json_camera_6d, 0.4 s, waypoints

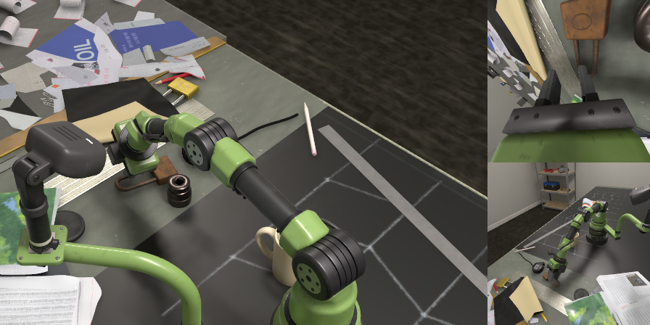R -217 -7 1543, -27 28 92, 38 91 -16, 33. Camera 1145, 4 -72 -70
{"arm": {"position": [-0.217, -0.007, 1.543], "rotation": [0.883, -0.310, 0.353, 0.384, 0.909, -0.162], "gripper": 0.033}}

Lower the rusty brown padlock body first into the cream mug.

{"arm": {"position": [-0.223, 0.011, 1.573], "rotation": [0.885, -0.313, 0.345, 0.386, 0.908, -0.165], "gripper": 0.033}}
